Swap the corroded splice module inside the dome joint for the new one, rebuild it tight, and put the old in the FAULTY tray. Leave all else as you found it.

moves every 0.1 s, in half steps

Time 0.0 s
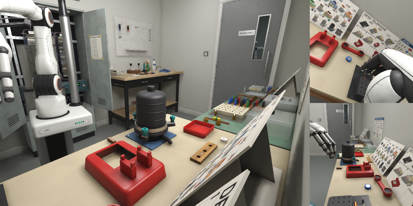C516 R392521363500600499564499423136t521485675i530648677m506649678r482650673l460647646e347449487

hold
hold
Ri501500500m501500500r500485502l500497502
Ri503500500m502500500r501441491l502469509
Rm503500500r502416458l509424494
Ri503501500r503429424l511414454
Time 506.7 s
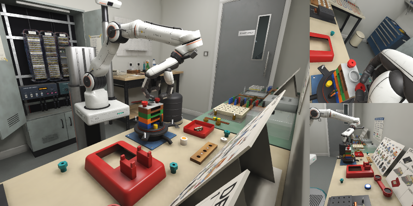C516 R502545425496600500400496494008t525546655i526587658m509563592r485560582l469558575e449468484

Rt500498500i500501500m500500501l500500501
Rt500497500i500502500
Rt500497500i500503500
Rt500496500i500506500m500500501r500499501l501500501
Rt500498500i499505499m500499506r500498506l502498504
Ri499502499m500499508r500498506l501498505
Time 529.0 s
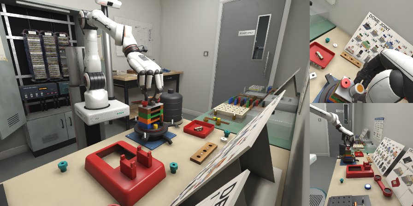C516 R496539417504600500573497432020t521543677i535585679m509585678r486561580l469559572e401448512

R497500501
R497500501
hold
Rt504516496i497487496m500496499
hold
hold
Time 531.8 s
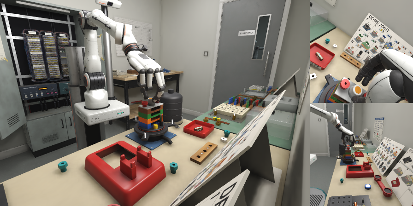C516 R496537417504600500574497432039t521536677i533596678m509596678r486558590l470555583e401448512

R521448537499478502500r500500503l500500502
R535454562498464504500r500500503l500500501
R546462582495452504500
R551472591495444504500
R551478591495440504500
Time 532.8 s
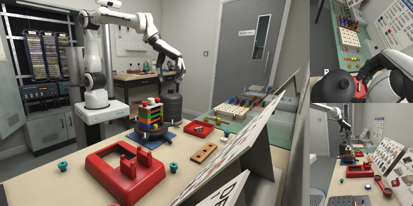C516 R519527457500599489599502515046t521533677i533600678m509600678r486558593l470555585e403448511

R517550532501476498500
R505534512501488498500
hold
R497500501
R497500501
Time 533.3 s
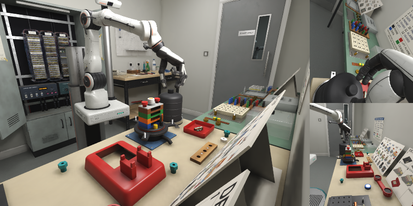C516 R522534462501599489596502526046t521533677i533600678m509600678r486558593l470555585e405448510

R497502501
R497508505502502501500
R497516510502506501500
R496522507
R496524503
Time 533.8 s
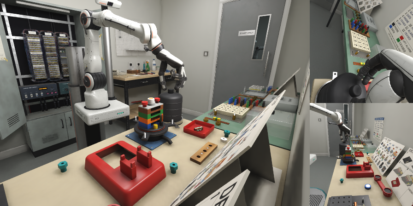C516 R522537463500599490597502524046t521533677i533600678m509600678r486558593l470555585e405448510

R498522499
R498516499t500504500i500497500m500497500
R498508499t500506500i500495500m500494500
hold
Rt500505500i500495500m500494500
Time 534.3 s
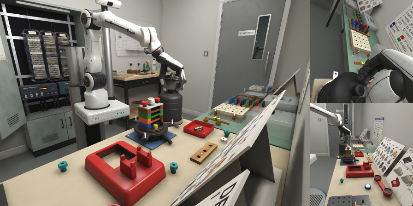C516 R522540463501600490597501524037t521538677i533598678m509595678r486558593l470555585e406448509

R494506499t500504500i500494500m500494500
Rt501500500m500494500
Rt500499500i500492500m500494500
Ri500491499m500494500
Ri500490499m500494500
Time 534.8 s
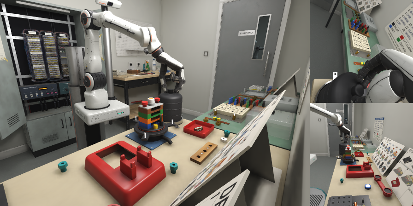C516 R522540463502600490597500523032t521537677i534595679m509586678r486558593l470555585e406448510

Ri500490499m500494500
Ri500490499m500494500
Ri499489498m500494499
Ri499489498m500499499
Ri499490498
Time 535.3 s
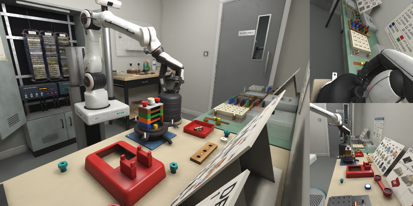C516 R522540463502600491597500523028t521534677i535588679m509579679r486558593l470555585e406448510

Ri499491499
Ri499491499
Ri499490499
Ri499489498
Rt500508499i499492498
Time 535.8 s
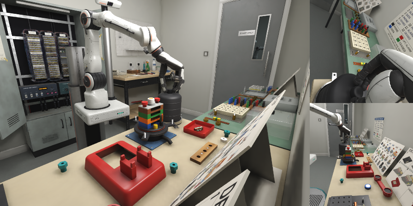C516 R522539463502600491597500523027t521533678i535584680m509580678r486558593l470555585e406448510

Rt501521495i497487495m500494497r500500498l500501498
Rt503535490i495481492m499488494r500500496l501500496
Rt504544485i495477490m499484491l501501496
Ri496482493m499483492r500500496l501501496
R496502498i496482493r500500496l501501496
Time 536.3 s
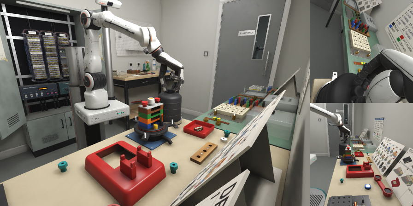C516 R522540463502600491597501523020t521537677i535579678m509579677r486558588l470557580e406448510

R497496501r500500496
R498488499m498483491r499501496l500501497
R498480499r499501496l500501497
R498480499
Rt504539487m500482491r500501496l500501497
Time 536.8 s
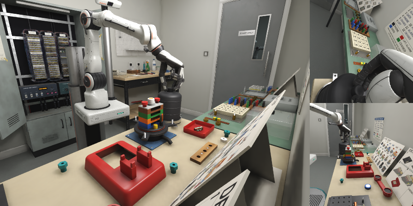C516 R522538463501600490597502524020t521539677i535580679m507579677r486558583l470558575e405448510

R497490501
hold
R497490501r500502499l500501499
R498478499
R498460499500502500500
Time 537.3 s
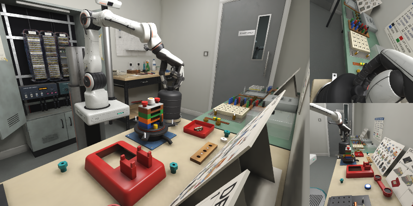C516 R522536463501599490597502524020t521539677i535580679m508580678r486560580l469559573e405448510

R499442497500504500500
R498428495500506500500
R502410488500510500500
R505400478500514500500
R507394465500516500500
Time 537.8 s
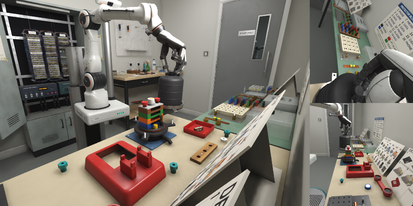C516 R523513459500600490599501514020t521539677i535580679m508580678r486560580l469560573e403448511

R509398455499518502500
R506404442499520502500
R501410430499520502500m499481490r499501499
R491422420498520499500
R481436414498520499500
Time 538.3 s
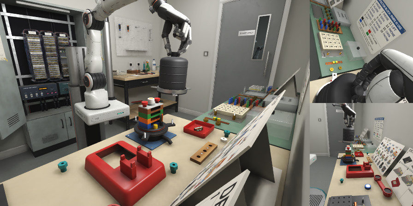C516 R524492443498600490600502498020t521539677i535580679m508580678r486561579l469560572e410449506

R464450412500518500500
R446462411499518502500
R428478420497518501500
R418492433497516501500
R418506453499512502500
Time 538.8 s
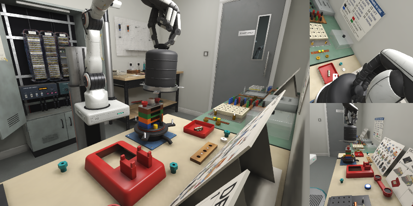C516 R506485420497600491598501480020t521539677i535580679m508580678r485561579l469560572e410449502

R429520471499508502500
R453534486499506502500
R480542498
R496542503
R501532503
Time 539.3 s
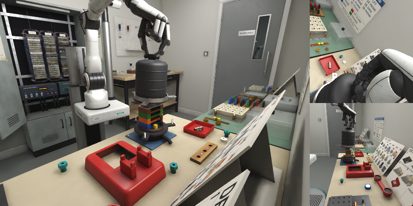C516 R498496417496600491597502476020t521539677i535580679m509580678r485561579l469560572e406449506

R499516502
Rt502539487i495482493m499480489
hold
hold
hold
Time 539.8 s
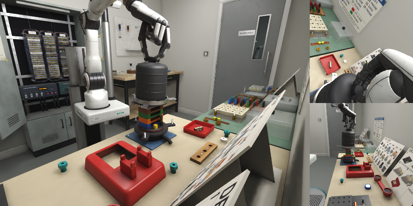C516 R498497417496599491597502476020t521538677i534580679m510580678r485561579l469560572e405449506

hold
hold
hold
hold
R497512501500502500500
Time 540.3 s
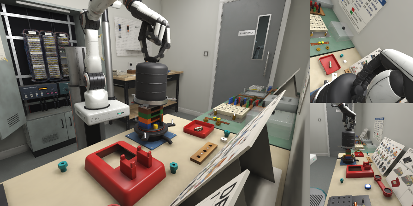C516 R498497417496599491597502476020t521538677i534580679m510580678r485561579l469560572e405449506

R498530499
R497546501500502500500
R497554501
R496558503
R497556501
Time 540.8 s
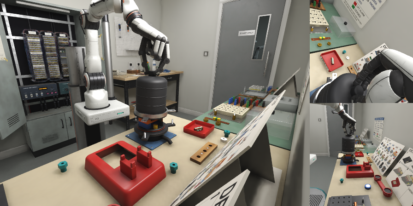C516 R498513416496599491597502475020t521538677i534580679m510580678r485561579l469560572e405448507

R497546501
R496534503
R498516504
hold
R497494501
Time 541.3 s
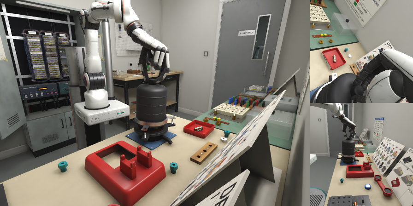C516 R498520416496599491597502475020t521538677i534580679m510580678r485561579l469560572e405448507

Ri496483493m498479488
hold
hold
hold
Rt503540486i496484494
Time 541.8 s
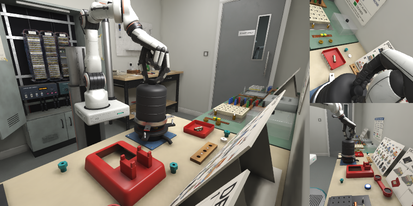C516 R498520416496599491597502475021t520537677i535580678m513580678r485561579l469560572e405448507

hold
Ri496485494m494478487
hold
hold
Rt504538487i496481493m505487493
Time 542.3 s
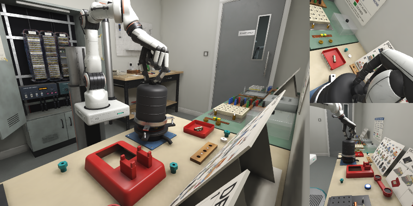C516 R498520416496599491597502475016t520541676i535583679m502574674r485561579l469560572e405448507

hold
R498502499i495479492
R499510497500498500500t501536487m500485492
R498514499
R497512501
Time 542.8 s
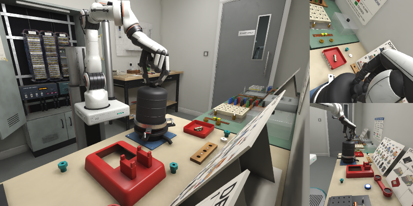C516 R499522416496600491597502476017t522541677i537583679m506576675r485561579l469560572e405449507

R497506501
hold
hold
R499496502
R499490502t501534488m502487493
R499486502t500532489i494480493m502488494
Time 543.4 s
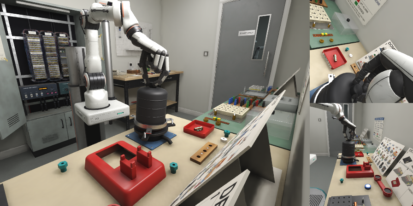C516 R498523416496600491597502476017t522541677i537583679m507576675r485561579l469560572e405449507

R500482500t500530490i494481493
R497480501m500488494
R497480501t500529491m500488494
R497484501500506500500t499528491
R497488501500512500500m500489494
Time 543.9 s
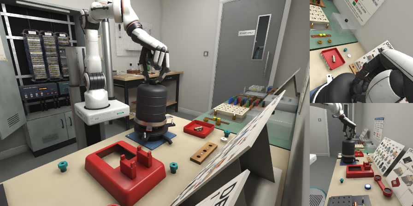C516 R499520416496600491596501473018t522540677i537583680m508576676r485561579l469560572e405448507

R497492501499514502500
R497492501499514502500
R497494501500514500500
R497494501500512500500
hold
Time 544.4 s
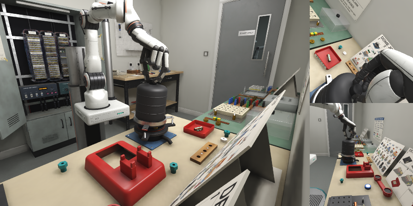C516 R498519416495600492592502461018t521540677i537583680m508577676r485561579l469560572e404448509

hold
Rt499527491m500490495
hold
hold
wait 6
R494496499501502498500
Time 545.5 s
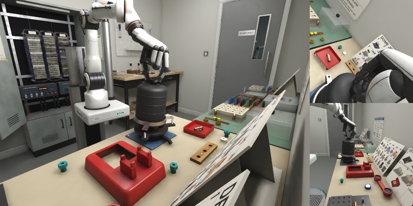C516 R498519416495599491592502462018t521540677i537583680m508577676r485561579l469560572e404448509

R490496497502506496500
R488496498502506496500
R489498499500506496500
R490498497500506496500i493480493m500490496
R490498497502506496500
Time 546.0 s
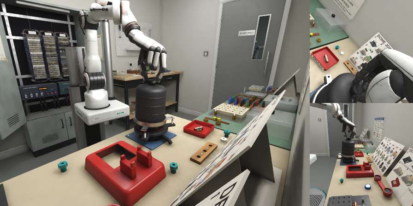C516 R497520415498600493590498457018t521540677i537583680m508577676r485561579l469560572e402448511

R492498498501504498500
hold
hold
R500494500500498500500
R502494501500496500500
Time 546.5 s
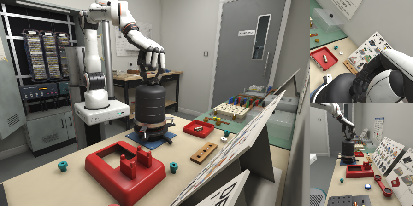C516 R496520415500600493590497456018t521540677i535583680m508577676r485561579l469560572e402448511

R502496501
R502496501500498500500
R500498500500498500500
R499498502
R497500501
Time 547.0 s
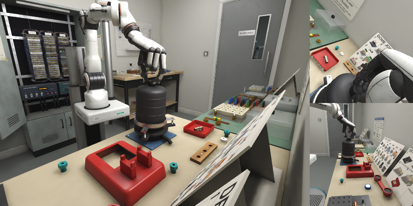C516 R497521414500600493591497458018t521540677i535583680m508577676r485561579l469560572e403448510

R497500501i495479492m500491496
R497502501
R499502502
R498504504
R498504504
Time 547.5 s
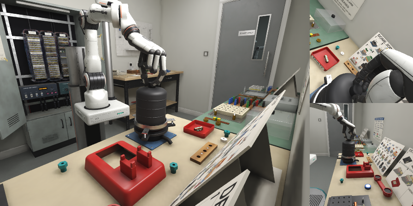C516 R497523415500600493590497458018t521540677i536583680m508577676r485561579l469560572e403448510

R497506501
R497506501
R497506501
R499506502
R499506502
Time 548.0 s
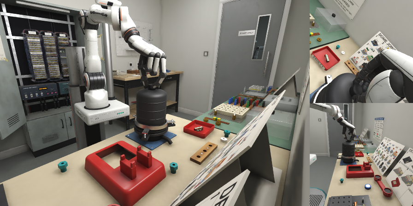C516 R497525415500600493590497457018t520540677i536583680m508577676r485561579l469560572e403448510

R497504501
Ri494479492
R497500501
R497500501
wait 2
R497494501
